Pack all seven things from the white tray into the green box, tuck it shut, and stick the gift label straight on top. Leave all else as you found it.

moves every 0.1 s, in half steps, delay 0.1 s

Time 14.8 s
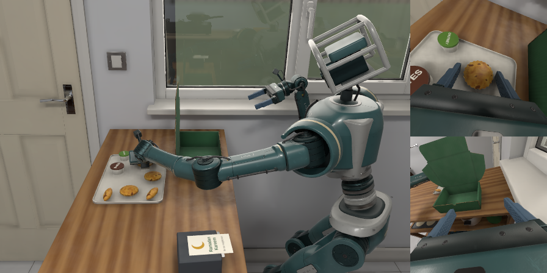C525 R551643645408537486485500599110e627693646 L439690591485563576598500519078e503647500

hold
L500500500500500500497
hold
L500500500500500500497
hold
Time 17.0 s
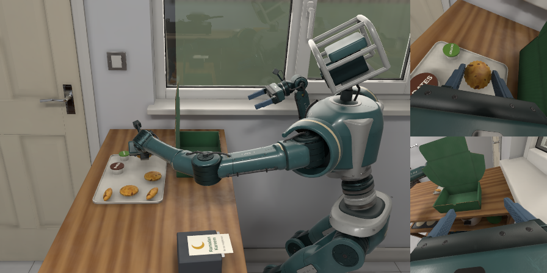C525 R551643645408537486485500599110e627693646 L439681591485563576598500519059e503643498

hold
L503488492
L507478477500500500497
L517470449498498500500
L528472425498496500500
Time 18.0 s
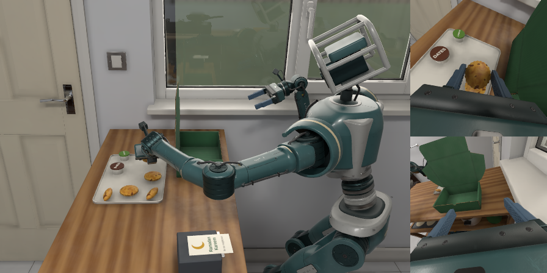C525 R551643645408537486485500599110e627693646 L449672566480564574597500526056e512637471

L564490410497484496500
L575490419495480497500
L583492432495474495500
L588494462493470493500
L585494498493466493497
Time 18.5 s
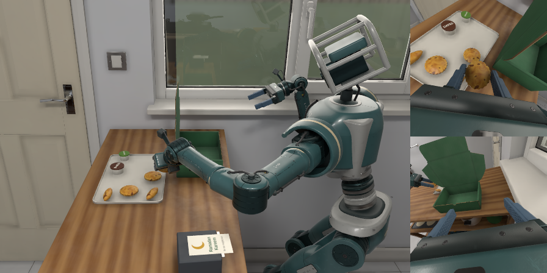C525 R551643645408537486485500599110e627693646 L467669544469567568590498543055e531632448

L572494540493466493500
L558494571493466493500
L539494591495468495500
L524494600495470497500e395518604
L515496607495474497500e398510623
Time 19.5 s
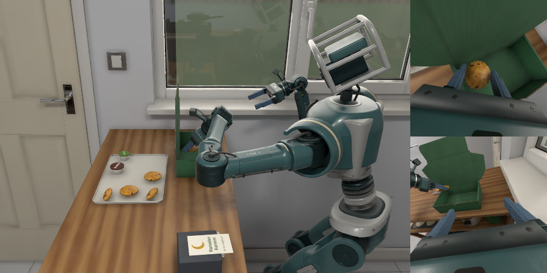C525 R551642645408537486485500599110e627693646 L485668586447576537555498584054e502636496

L487526593495474497500
L486540575495472497500
L490560544497482496500
L494576517
L496574501e504530497
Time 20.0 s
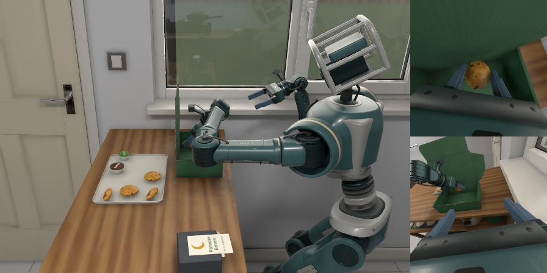C525 R551643645408537486485500599110e627693646 L482678604443579523537500593054e502641518

L500564498e501520496
L502546498e502516498
L506534497500500500519
L504516497
hold
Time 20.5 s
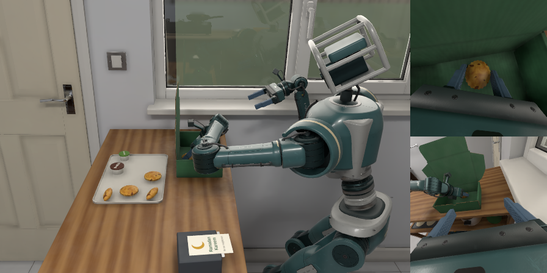C525 R551642645408537486485500599110e627693647 L482691604443579523537500593061e503645517

hold
hold
hold
L500488498
L500468498
L500436498
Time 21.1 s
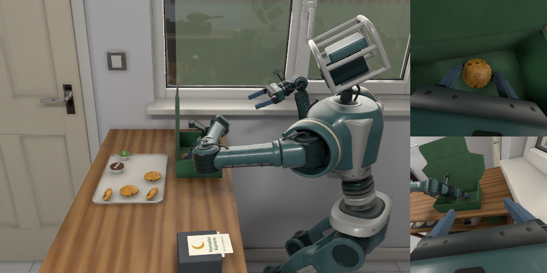C525 R551643645408537486485500599110e627693647 L483691604443579523537500593073e503645517

L503416490
L507418461503506504500
L510438428505510505500
L509464404505510507500
L505482394505510505500
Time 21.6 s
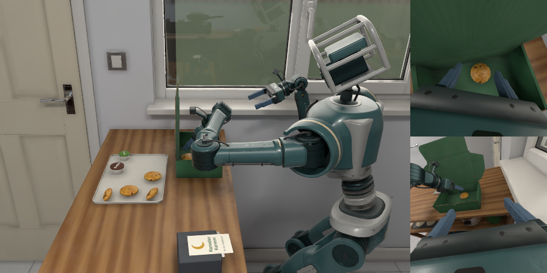C525 R551642645408537486485500599110e627693647 L484672594442577528542499591073e502637502

L501496389503512506500
L494500388505512505500e543490361
L489502391505512505500
L481504392505512505500
L468506398505514507500
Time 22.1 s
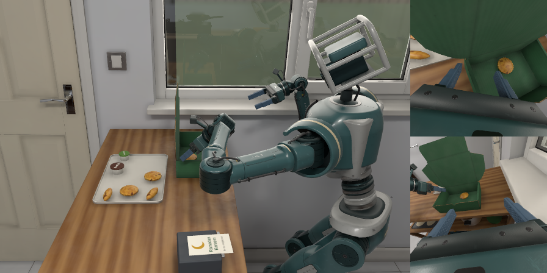C525 R551642645408537486485500599110e627693646 L483670565441572537551498586073e514635467

L454504405507516509500
L435504422507518509500
L415502441507520509500
L400498476510520511500
L396494508510518511500
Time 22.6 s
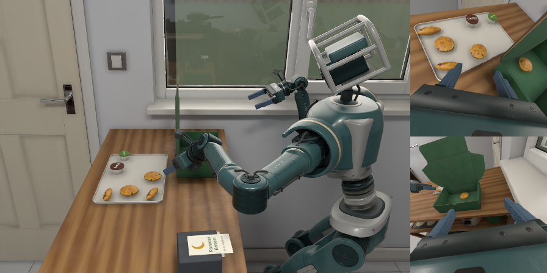C525 R551642645408537486485500599110e627693646 L469671546443566549563497578073e530632449

L399492542508518511500
L406492564507516509500
L416492578507514507500e434514574
L423490585505512507500
L428490593503512508500
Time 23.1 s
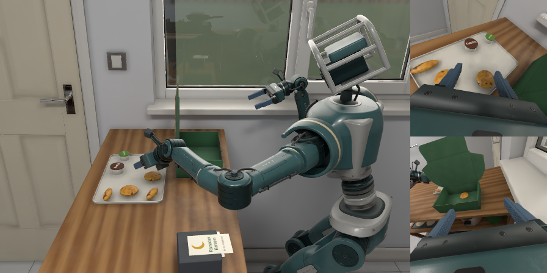C525 R551643645408537486485500599110e627693646 L444670555446557562574497567073e518636461

L435494598505510505500
L441498601505510505500
L446500604505510505500
L452506604505510505500
L459512595503508506500
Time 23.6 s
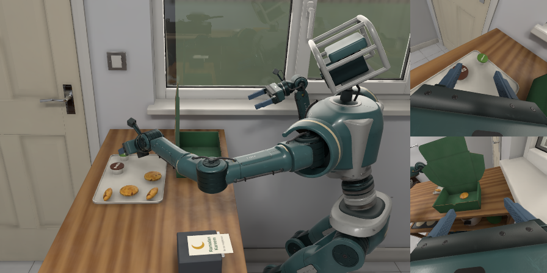C525 R551642645408537486485500599110e627693647 L427669579450552569580499559073e505640486

L472518573503506506500
L484518547503506504500
L495514523
hold
hold
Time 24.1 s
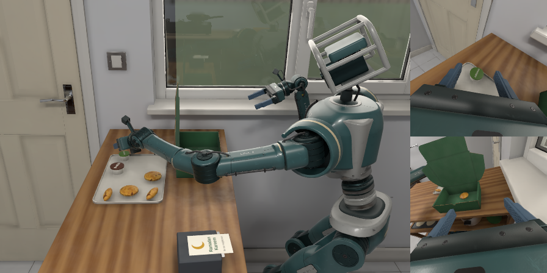C525 R551643645408537486485500599110e627693647 L420673595452548573584500555073e502645504

hold
L497508506
L492520515500498500500
L487536524
L484544529500498500500
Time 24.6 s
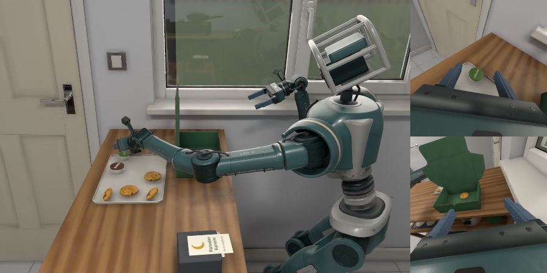C525 R551642645408537486485500599110e627693647 L419675596452548573583500555073e502645507

L485548524500498500500
L488544518
L493538509
L497530505
L498516502
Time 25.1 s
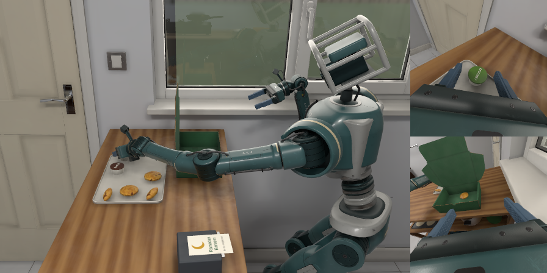C525 R551643645408537486485500599110e627693647 L416687601451548572583500556073e504652519

L500506500
hold
L500500500500498500496
hold
L500498500500500500496
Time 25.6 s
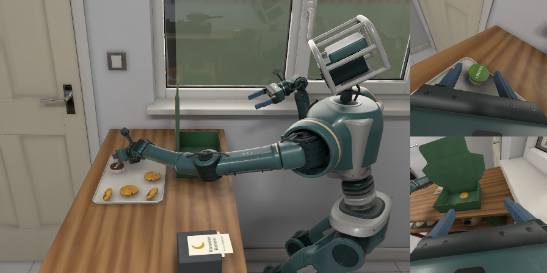C525 R551642645408537486485500599110e627693647 L416688602451549572583500556072e504652519

L500500498500500500496
hold
L500500500500500500496
hold
L500500500500500500496
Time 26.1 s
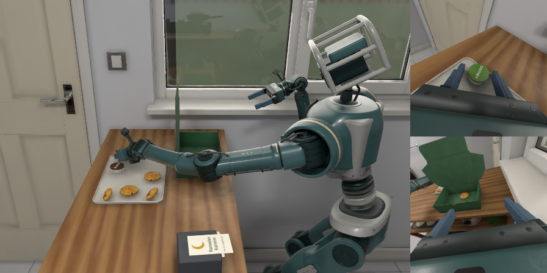C525 R551643645408537486485500599110e627693647 L416688602451548572583500556061e504652519

hold
L500500500500500500496
hold
L500500500500500500496
hold
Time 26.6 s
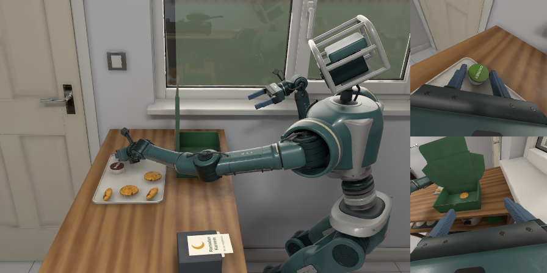C525 R551643645408537486485500599110e627693647 L416688602451548572583500556049e504652519

L500500500500500500496
hold
L500500500500500500496
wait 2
L500498500
L500490500500500500496
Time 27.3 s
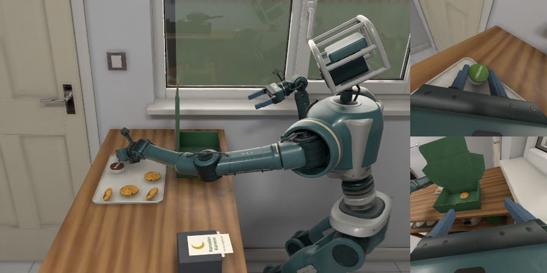C525 R551643645408537486485500599110e627693647 L416688602451548572583500556043e504652519

L500480500
L500466500
L500458500
L500460500
L500472500
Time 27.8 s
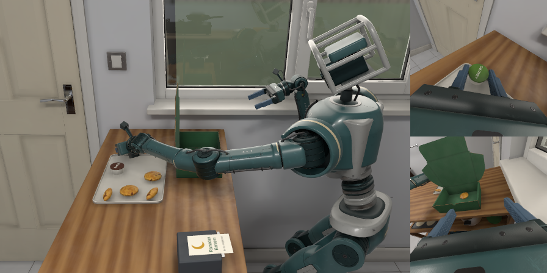C525 R551642645408537486485500599110e627693647 L416680602451549572582500557043e503648517

L500484500
hold
hold
hold
L505490493496504499500
L511478480492506497500
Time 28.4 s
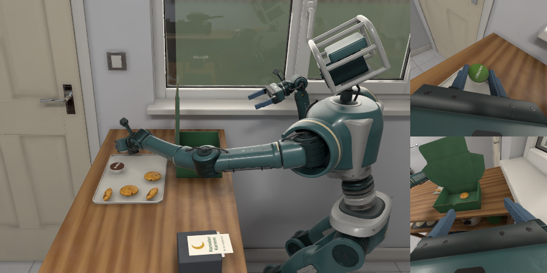C525 R551643645408537486485500599110e627693647 L416678602451549572583500556043e503646516

L524470454488508498500
L539470430485510496500
L550474412485512494500
L556476407487512494500
L560482407487512496500
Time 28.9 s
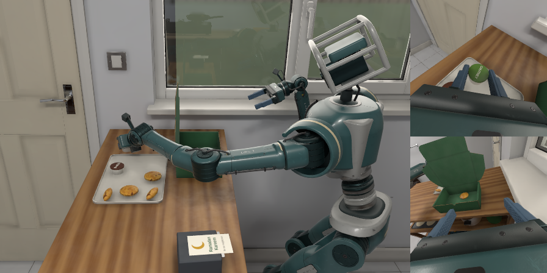C525 R551642645408537486485500599110e627693646 L423671589457557570586503550043e502641500

L564484406485512496500e527476401
L568486410485512496500e533476406
L573488413485510494500
L577490417485510494500
L582490420485512494500
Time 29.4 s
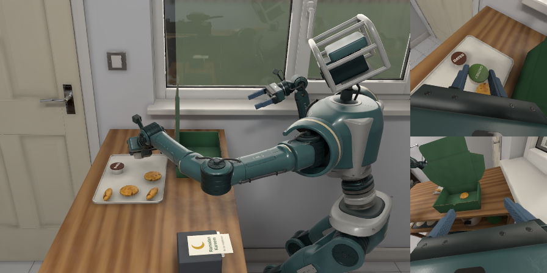C525 R551642645408537486485500599110e628693646 L440667565466567566591506542043e510636474

L589490427485514494500
L594490438483514494500
L601490454481514493500
L607492471479516493500
L609494497479516493500
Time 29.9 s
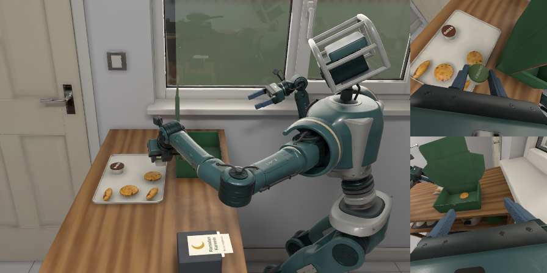C525 R551643645408537486485500599110e628693646 L466664547477579557595506530043e523632455

L606494524479516493500
L596498549479516493500
L586502569481516493500
Re500500502 L572504581483514492500e440496577
L563508588483512494500e440492591
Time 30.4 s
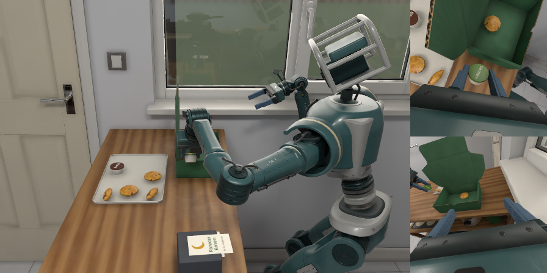C525 R551642645408537486485500599110e628693646 L489663555488588546598505517043e518632461

L551514594483512496500e442490603
L544522595485512496500
L532538586485512494500
L522554570485512494500
L510568545
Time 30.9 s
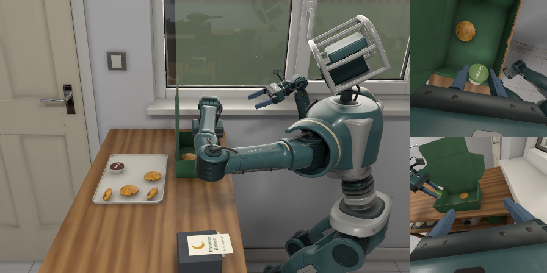C525 R551642645408537486485500599110e627693647 L502670581498595532600501504043e503631492

L506576525
L501570510
L500558502500500500500
L499538492
L499522480
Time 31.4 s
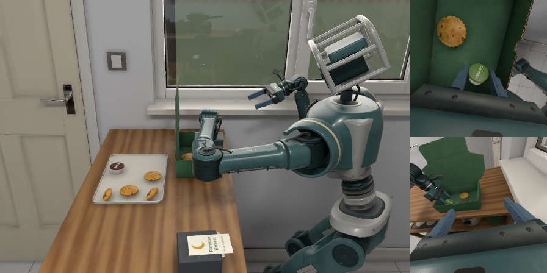C525 R551643645408537486485500599110e628693647 L503686586499596529600500502043e503637495

L500518472
L500520474498500498510
L500516486498500498509
hold
hold
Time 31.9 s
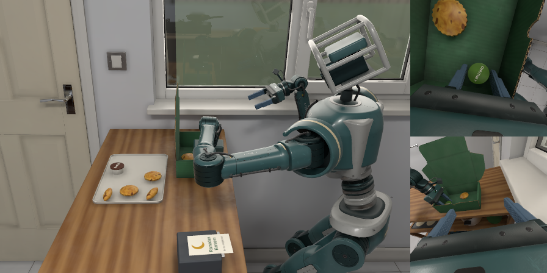C525 R551643645408537486485500599110e628693647 L503690581500596529600500502054e504639490

L500498498
hold
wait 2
L500484500
L500464500
L500434498
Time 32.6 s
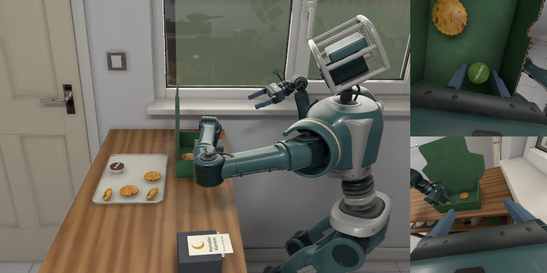C525 R551643645408537486485500599110e627693647 L503688581499596529600500502053e504637490

L497412494502496502500
L488404473509488505500
L479412450515478508504e523466432
L467432426517474508500
L456452413517474508508
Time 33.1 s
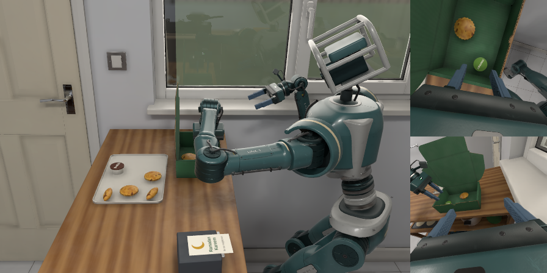C525 R551643645408537486485500599110e628693647 L501668576494594535599503511056e506631483

L445468407517476508500
L438476406517476508507
L431486411517476508500
L424492416517476508507
L413500423517474508500
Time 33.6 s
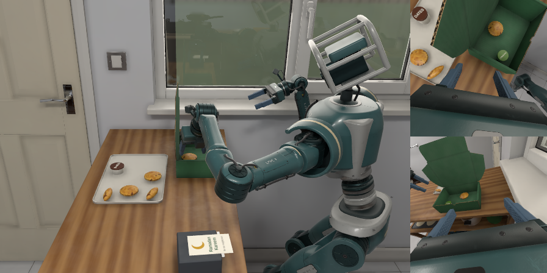C525 R551642645408537486485500599110e628693647 L485659550476585547593506536075e524631454

L406504432517474508508
L399512443519474509500
L395518454519472509508
L391528469519472509500
L391536483519472509500
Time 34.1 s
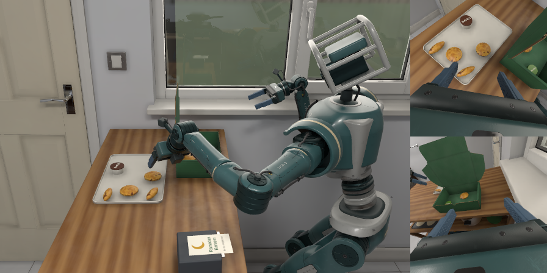C525 R551642645408537486485500599110e628693647 L462661535460576552583506555094e531631449

L399546498519472509500
L412552508519472509500
L439548513515478508500
L467538511511486505500
L487520508
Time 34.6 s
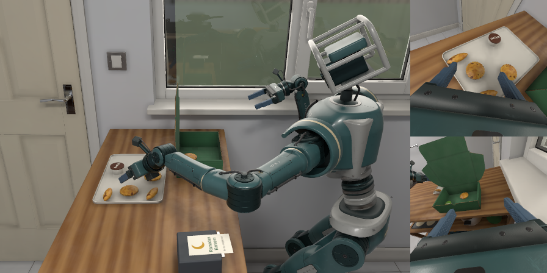C525 R551643645408537486485500599110e628693647 L438672533443563552568501574094e525634454

L497508505
hold
hold
L497510506500498500500
L489520512
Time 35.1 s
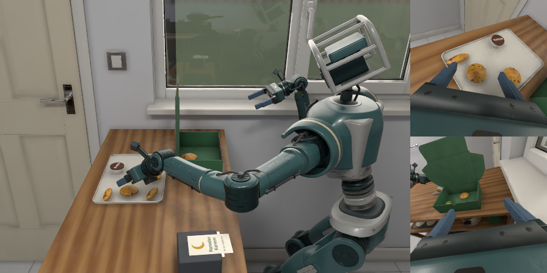C525 R551642645408537486485500599110e628693647 L437675534441562552566500575094e524634455

L482536517
L478546519e477506523
L482552519
L486544512
L493540505
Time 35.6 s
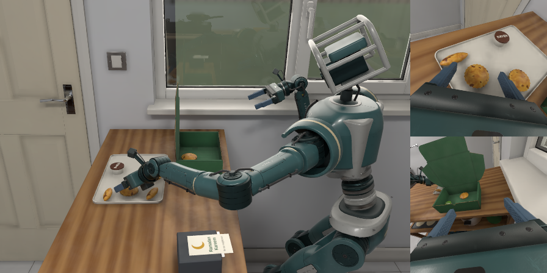C525 R551643645408537486485500599110e628693647 L433684538440562551565500576094e519636460

L496528503
L498514502
hold
hold
L500500500500500500497
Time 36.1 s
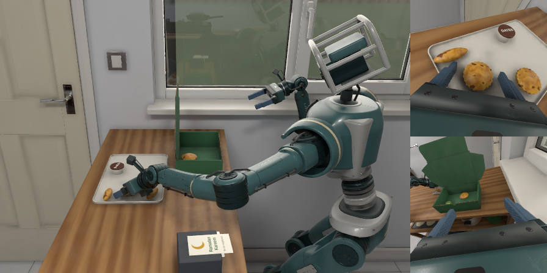C525 R551643645408537486485500599110e628693647 L432690539440562551565500576094e518638462

hold
L500500500500500500497
hold
L500500500500500500497
hold
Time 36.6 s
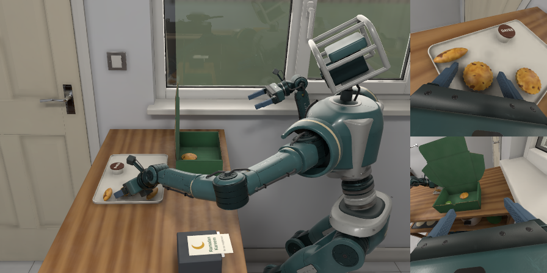C525 R551643645408537486485500599110e628693647 L432690539440562551565500576089e518638462

L500500500500500500497
hold
L500500500500500500497
hold
L500500500500500500497
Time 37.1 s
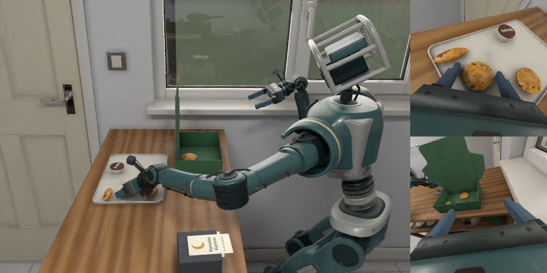C525 R551643645408537486485500599110e628693647 L432690539440562551565500576080e518638462

hold
L500500500500500500497
hold
L500500500500500500497
hold
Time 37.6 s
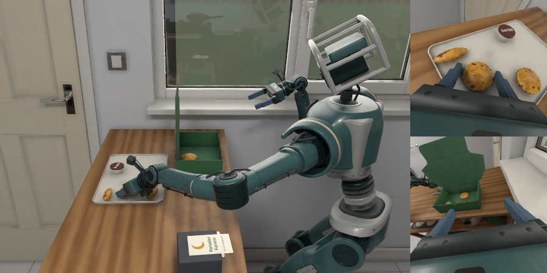C525 R551643645408537486485500599110e628693647 L432690539440562551565500576074e518638462

L500500500500500500497
hold
L500500500500500500497
hold
L500500500500500500497
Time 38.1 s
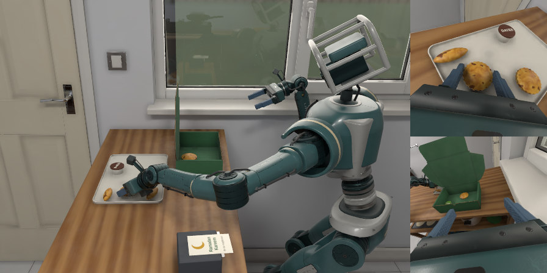C525 R551643645408537486485500599110e628693647 L432690539440562551565500576064e518638462

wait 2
L500490500500500500497
L500480500
L500464500
L502458500500500500497
L500460498
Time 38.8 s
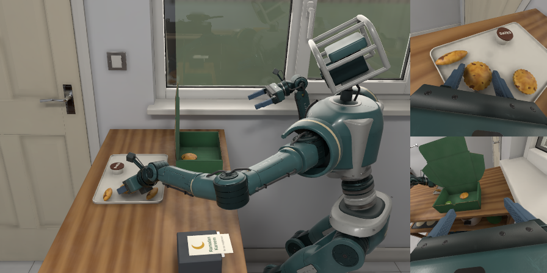C525 R551643645408537486485500599110e628693647 L432687539440562551565500576061e518637461

L500472498
L500484500500500500497
hold
hold
hold
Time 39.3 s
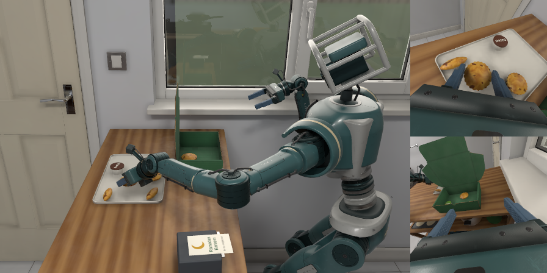C525 R551643645408537486485500599110e628693647 L432680539440562551565500576059e519636460

L506488499498504498497
L518476496495506497500
L543466488491510493500
L568466482487512492500
L591470483484514490497
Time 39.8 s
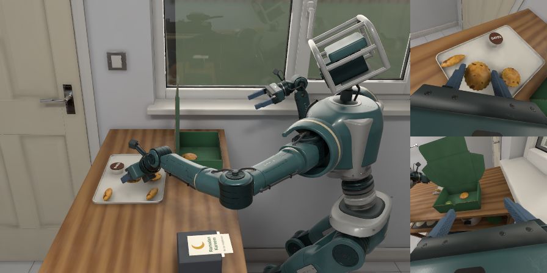C525 R551643645408537486485500599110e628693647 L438675537445566551569501573057e521635458

L603478488484514490500
L609482499484514490500
L608486509484514488500
L606488524484514488500
L600488538484514488497
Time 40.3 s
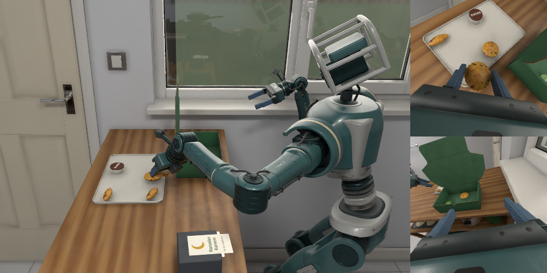C525 R551643645408537486485500599110e628693647 L464670537457577547577504563056e530632450

L591488556484516488500
L579490572484516488500
Re500502500 L565492586484514488500e431498572
L549492592484514488500
L534492598484514490500
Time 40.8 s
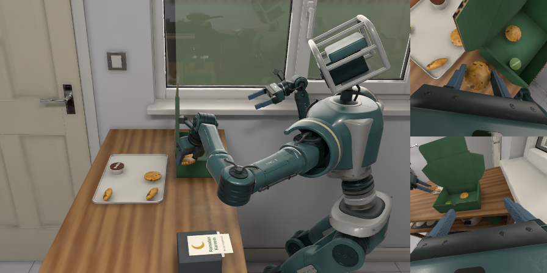C525 R551643645408537486485500599110e628693647 L484667554471587540585504552055e521632458

L524496602486514490500
L512502603486514490500
L504510600486514490500
L498530585484514490497
L495550567486512490500
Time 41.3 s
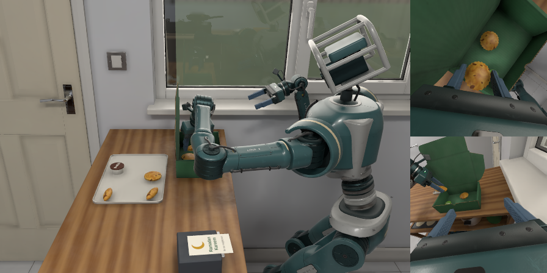C525 R551643645408537486485500599110e627693647 L489668581485594531591501541054e504631487

L494568541491508493500e491516550
L495574519
L497568505
L500558500
L501542494
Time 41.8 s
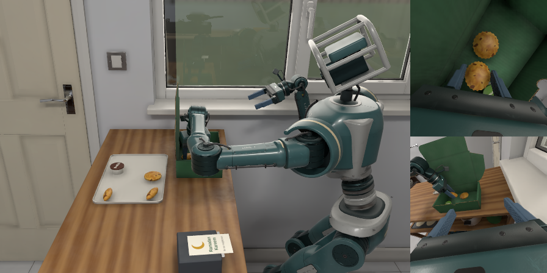C525 R551643645408537486485500599110e628693647 L488686588490596526593500536054e502636500

L504532487
L506524485
L506518485500500500519
L503512492
hold
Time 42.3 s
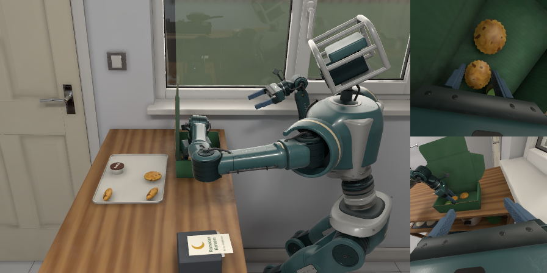C525 R551642645408537486485500599110e628693647 L489692585490596526593500536067e503639496

hold
hold
hold
L498486498
L500468498
L500436500
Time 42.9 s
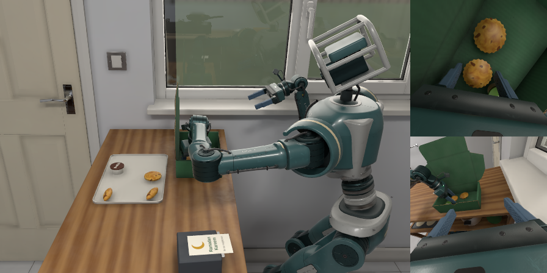C525 R551643645408537486485500599110e628693647 L489689585490596526593500536073e503638496

L503418495502500502500
L510416470508506503500
L518432441516512502503
L519456417520514501500
L515476403521514503507
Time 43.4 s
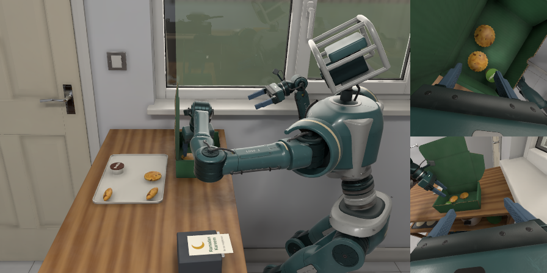C525 R551642645408537486485500599110e628693647 L491672577490593535595499531076e504633488

L502492399523514503500
L484496401523516503505
L458496413525518503500
L434496431527518504505
L409494458527516504500
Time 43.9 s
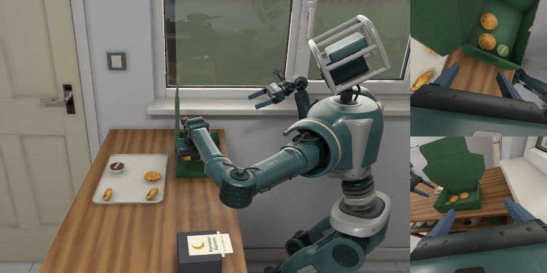C525 R551642645408537486485500599110e628693646 L487669553493584555599497517089e521633457

L397494482525516505504
L392496507523516503500
L394500523523516503500e453512553
L404510536521514505500
L417518540519512505500
